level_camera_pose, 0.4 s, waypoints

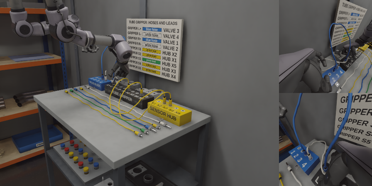R -150 333 1288, -57 81 14, 47 17 87, 35, tips 15 12 113, 24 81 115, 5 43 74, -11 42 71, -27 38 60. L -317 221 1443, 9 78 -62, -94 -14 -32, 14, tips 16 -26 108, 23 -67 110, 5 -44 75, -11 -40 66, -27 -38 60. Base. Camera 1309, 0 32 95, 100 -1 0
R463583572443581514547517587035t500500500i500500500m500500500r500500500l500500500 L421555611509578438406486468014t500500500i500500500m500500500r500500500l500500500 B500500500

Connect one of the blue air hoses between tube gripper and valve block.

R463583572444581514546517587045t500494509i500507510m500500499r500498495 Lt501501500m500500499
